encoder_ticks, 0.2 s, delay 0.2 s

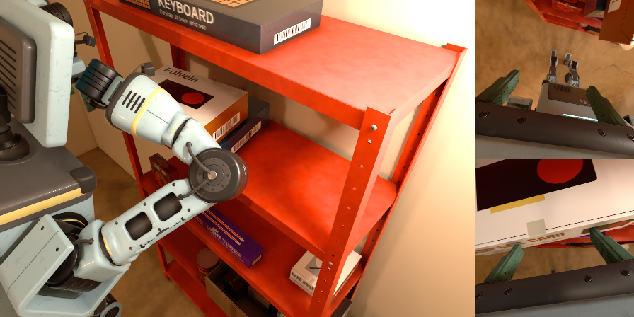R joints 132 30 -65 123 -84 105 -96, 350 -88 1325, 58 11 -81, 18 -98 0, 110. L joints 157 38 -91 113 -38 101 -100, 258 143 1337, 0 0 -100, 0 -100 0, 110. Torso joints 493. Camera -6 -733 1822, 53 53 -66, 70 -71 -1
3548,2392,1308,3449,1093,3245,961,110,3839,2481,1008,3338,1620,3198,913,110,493

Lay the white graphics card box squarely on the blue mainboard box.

3582,2395,1211,3384,1055,3166,892,110,3839,2481,1009,3337,1620,3198,912,110,493
